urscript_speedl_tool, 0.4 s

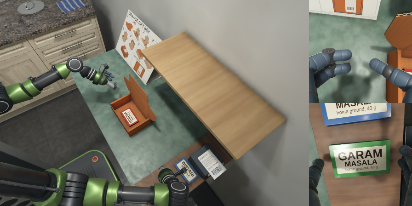R 83 879 124, 18 98 9, 55 -2 -84, 125, tips 0 -72 146, 12 70 147, -12 71 147. L -223 796 647, 50 75 43, 61 5 -79, 26, tips 0 22 129, 12 -21 130, -12 -21 130. Base. Camera 925, 1 85 53, 100 -1 0

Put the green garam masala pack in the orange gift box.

speedl(in_tool([-0.007, 0.001, 0.039, 0.00, 0.00, 0.02]), a=5) # right
rq_move(40) # right
set_thumb([0.000, 0.027, 0.000]) # right
set_index([0.000, -0.029, -0.001]) # right
set_middle([0.000, -0.029, 0.001]) # right
speedl(in_tool([0.000, 0.000, 0.000, 0.00, 0.00, 0.00]), a=5) # left
rq_move(202) # left
set_thumb([0.000, 0.000, 0.000]) # left
set_index([0.000, 0.000, 0.000]) # left
set_middle([0.000, 0.000, 0.000]) # left
set_base([0.000, 0.000, 0.000])
